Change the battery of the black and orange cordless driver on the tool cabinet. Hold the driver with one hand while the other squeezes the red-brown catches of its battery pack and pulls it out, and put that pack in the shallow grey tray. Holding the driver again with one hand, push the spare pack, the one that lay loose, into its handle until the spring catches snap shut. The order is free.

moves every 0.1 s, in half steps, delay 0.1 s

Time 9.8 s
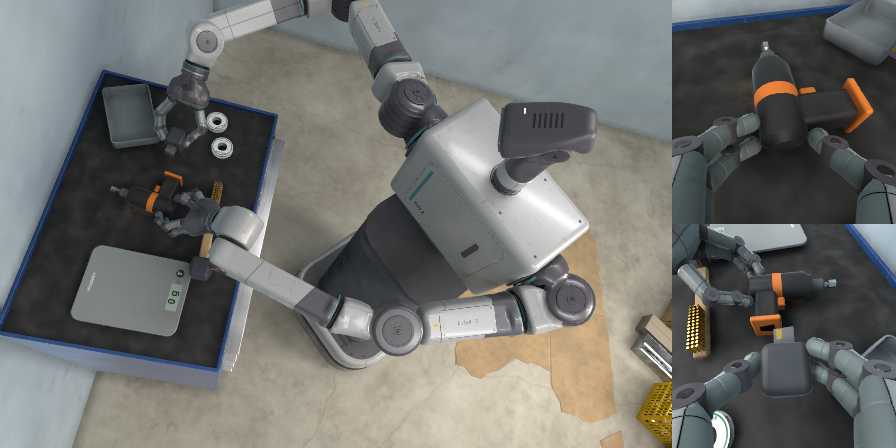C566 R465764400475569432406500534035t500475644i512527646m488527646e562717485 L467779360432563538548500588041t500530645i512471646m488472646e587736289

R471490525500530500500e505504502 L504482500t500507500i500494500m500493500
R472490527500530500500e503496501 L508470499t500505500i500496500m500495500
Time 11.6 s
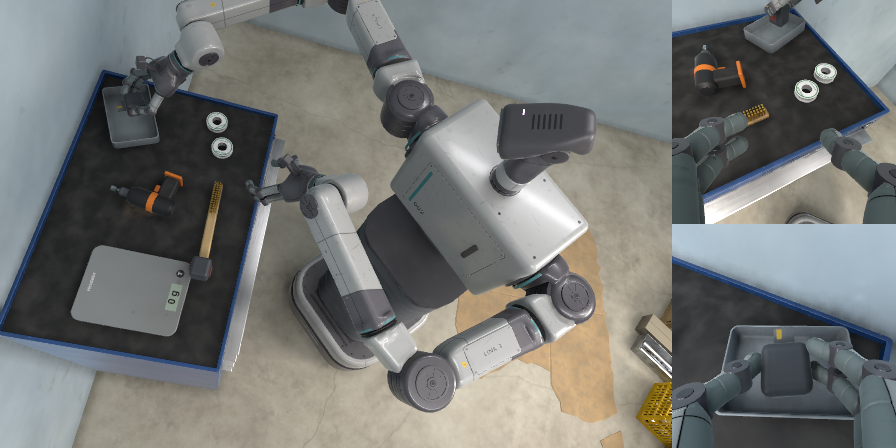C566 R439766422432569475465499594035t500475644i512527646m488527646e559710484 L519750373439566543558500582064t500541645i512460646m488460646e593720262

R504494498500500500500
hold
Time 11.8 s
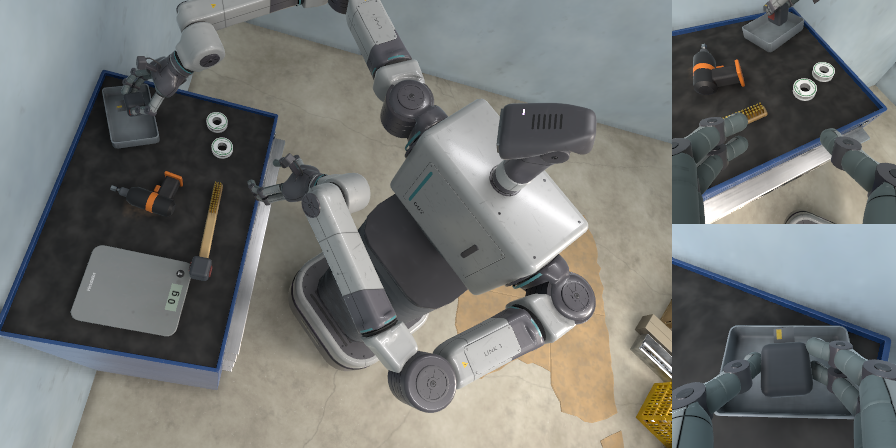C566 R439766422431568476466499594035t500475644i512527646m488527646e559710484 L519750373439566543558500582064t500541645i512460646m488460646e593720262

hold
hold
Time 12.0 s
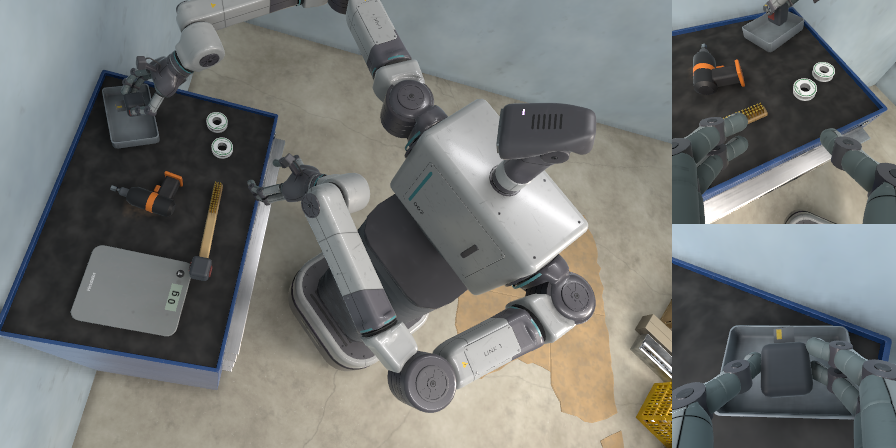C566 R439766422431569476465499594035t500475644i512527646m488527646e559710484 L519750373439566543558500581064t500541645i512460646m488460646e593720262

hold
hold
R506496500
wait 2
